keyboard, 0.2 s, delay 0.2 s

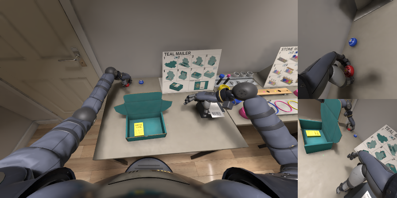R 260 478 296, -13 98 -12, -71 0 71, 96, tips 15 -12 123, 23 106 124, 7 106 125, -10 40 66, -22 39 60. L -185 589 601, -13 98 11, -62 1 -78, 37, tips 16 -20 124, 24 -72 125, 6 -72 125, -10 -40 65, -21 -39 59. Base. Head 0 53. Camera 605, 0 80 61, 100 0 0

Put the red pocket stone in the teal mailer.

L> r5 x16 middle 0 1 -1 ring 0 0 -1 little 1 0 -2
